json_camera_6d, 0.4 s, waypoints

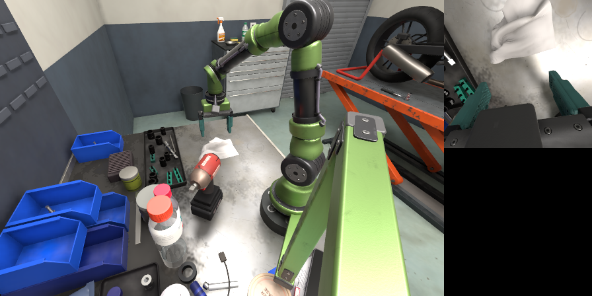R -23 -67 749, 0 79 62, 97 -14 18, 94. Camera 1459, 0 -79 -62
{"arm": {"position": [-0.023, -0.067, 0.749], "rotation": [-0.227, -0.603, 0.765, 0.974, -0.138, 0.180], "gripper": 0.094}}

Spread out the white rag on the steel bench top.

{"arm": {"position": [-0.011, -0.026, 0.793], "rotation": [-0.248, -0.599, 0.761, 0.969, -0.152, 0.196], "gripper": 0.073}}
